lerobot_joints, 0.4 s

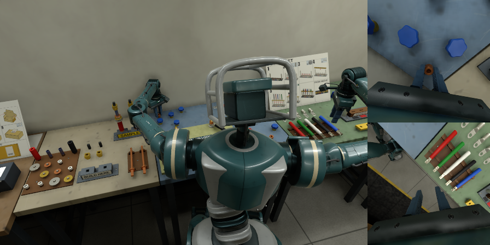R joints 145 80 -123 101 -77 108 -58, 373 -450 185, 1 0 -100, 98 -20 1, 33. L joints 88 44 -90 48 90 -88 53, 586 429 19, 0 0 -100, -76 65 0, 21. Torso joints 267. Base. Camera -497 92 822, 78 13 -62, 12 -99 -6
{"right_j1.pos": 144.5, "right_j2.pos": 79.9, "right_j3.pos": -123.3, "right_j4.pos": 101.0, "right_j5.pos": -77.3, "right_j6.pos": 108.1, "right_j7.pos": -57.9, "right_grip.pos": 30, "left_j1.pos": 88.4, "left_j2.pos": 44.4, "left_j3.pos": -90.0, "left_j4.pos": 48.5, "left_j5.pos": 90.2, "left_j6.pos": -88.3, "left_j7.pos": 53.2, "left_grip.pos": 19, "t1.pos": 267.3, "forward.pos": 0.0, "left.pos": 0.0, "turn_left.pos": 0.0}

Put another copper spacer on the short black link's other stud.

{"right_j1.pos": 144.6, "right_j2.pos": 79.9, "right_j3.pos": -123.3, "right_j4.pos": 101.1, "right_j5.pos": -77.3, "right_j6.pos": 108.1, "right_j7.pos": -57.8, "right_grip.pos": 30, "left_j1.pos": 92.2, "left_j2.pos": 49.3, "left_j3.pos": -88.6, "left_j4.pos": 58.6, "left_j5.pos": 89.9, "left_j6.pos": -93.3, "left_j7.pos": 56.0, "left_grip.pos": 10, "t1.pos": 267.3, "forward.pos": 0.0, "left.pos": -0.2, "turn_left.pos": 0.0}
